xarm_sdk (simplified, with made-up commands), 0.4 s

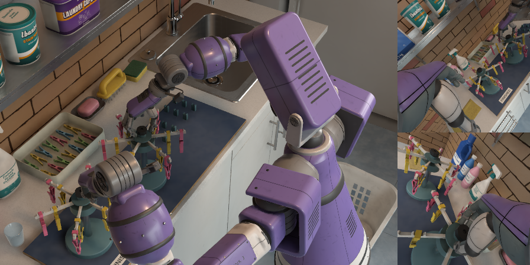R 529 -43 224, -1 -1 -100, 72 69 -1, 36, tips 15 21 124, 24 72 125, 6 73 125, -10 41 59. L 328 399 449, 0 0 -100, -92 39 0, 90, tips 15 6 124, 23 -99 125, 6 -99 125, -10 -40 66. Base. Camera -263 1072 1477, 35 -65 -68, -88 -48 1
right.set_servo_cartesian([528.6, -42.7, 223.5, -179.5, 0.1, 133.8])
right.set_gripper_position(319)
right.move_thumb(14.9, 21.3, 124.1)
right.move_index(24.0, 72.0, 125.0)
right.move_middle(6.2, 72.6, 125.4)
right.move_ring(-9.7, 40.5, 59.2)
left.set_servo_cartesian([328.5, 398.8, 449.2, -179.9, -0.1, -113.0])
left.set_gripper_position(797)
left.move_thumb(15.2, 5.7, 124.0)
left.move_index(23.5, -99.4, 125.3)
left.move_middle(6.2, -99.3, 125.0)
left.move_ring(-9.9, -40.5, 66.0)
base.move(0.0, 0.0, 0.0)

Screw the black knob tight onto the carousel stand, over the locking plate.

right.set_servo_cartesian([530.3, -42.9, 224.6, -179.4, 0.0, 169.2])
right.set_gripper_position(333)
right.move_thumb(15.0, 20.4, 124.1)
right.move_index(24.0, 72.5, 125.0)
right.move_middle(6.1, 73.2, 125.3)
right.move_ring(-9.7, 40.3, 65.5)
left.set_servo_cartesian([328.5, 398.9, 449.2, -180.0, -0.1, -113.0])
left.set_gripper_position(798)
left.move_thumb(15.2, 5.6, 124.0)
left.move_index(23.5, -99.0, 125.7)
left.move_middle(6.1, -99.6, 125.7)
left.move_ring(-9.8, -40.6, 66.3)
base.move(0.0, -0.1, 0.0)
